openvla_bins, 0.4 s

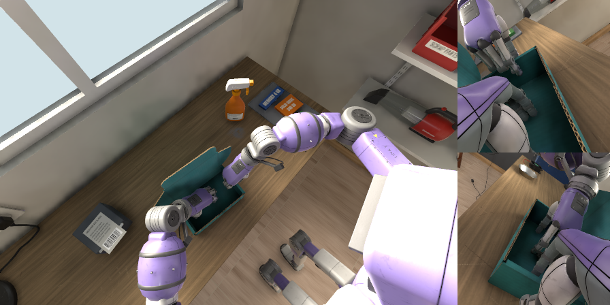R 24 110 746, -3 40 92, -82 51 -25, 13, tips 15 27 124, 15 66 126, 6 44 79, -10 40 66. L -84 198 742, 2 42 91, -70 66 -29, 59, tips 15 -11 124, 21 -84 125, 4 -86 125, -12 -85 121. Base. Camera 1577, 1 -40 -92

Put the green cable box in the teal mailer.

129 112 92 128 128 128 37 128 128 128 128 128 128 128 128 125 128 128 128 128 128 128 128 128 128 157 128 128 128 128 128 128 128 128 128 128 128 128 128 128 128
